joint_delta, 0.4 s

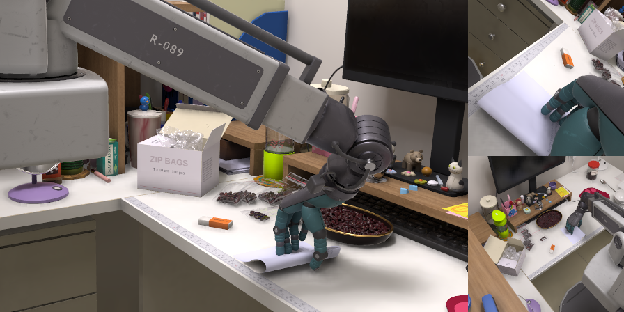R joints 24 64 51 30 -86 -125, 456 -90 766, -4 -3 -100, -7 100 -2, 58, tips 15 9 121, 21 82 123, 4 82 123, -13 82 119, -28 83 106. Torso joints 696. Camera -219 -872 1189, 55 80 -25, 83 -56 4

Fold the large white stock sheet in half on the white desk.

R487506492465528518498t500503501i500500500m500501500r500501500l500501500
